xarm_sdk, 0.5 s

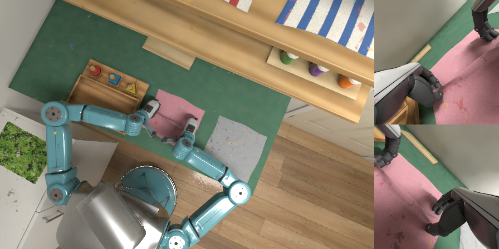R 562 -114 865, 1 0 -100, 100 -4 1, 34, tips 15 17 124, 21 67 125, 4 66 125. L 570 73 863, 1 0 -100, -100 4 -1, 3, tips 17 -41 120, 21 -57 122, 4 -62 123. Base. Camera 461 -140 1932, 10 4 -99, 39 -92 0
right.set_servo_cartesian([561.7, -114.1, 865.1, 179.5, -0.2, 87.5])
right.set_gripper_position(301)
right.move_thumb(14.6, 17.5, 124.4)
right.move_index(21.0, 66.7, 125.2)
right.move_middle(4.3, 66.3, 125.3)
left.set_servo_cartesian([570.4, 73.2, 863.1, -179.3, -0.2, -92.3])
left.set_gripper_position(30)
left.move_thumb(16.6, -40.8, 120.2)
left.move_index(20.5, -56.5, 122.2)
left.move_middle(3.8, -61.9, 123.0)
base.move(0.0, 0.0, 0.0)

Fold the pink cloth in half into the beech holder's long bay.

right.set_servo_cartesian([562.4, -114.4, 862.9, 179.3, -0.1, 87.5])
right.set_gripper_position(216)
right.move_thumb(14.7, 18.4, 124.3)
right.move_index(21.0, 58.0, 125.3)
right.move_middle(4.3, 56.5, 125.6)
left.set_servo_cartesian([570.8, 73.1, 862.9, -179.3, -0.2, -92.3])
left.set_gripper_position(0)
left.move_thumb(16.3, -47.9, 118.7)
left.move_index(20.7, -49.7, 121.0)
left.move_middle(3.8, -55.7, 123.1)
base.move(0.1, -0.1, 0.0)
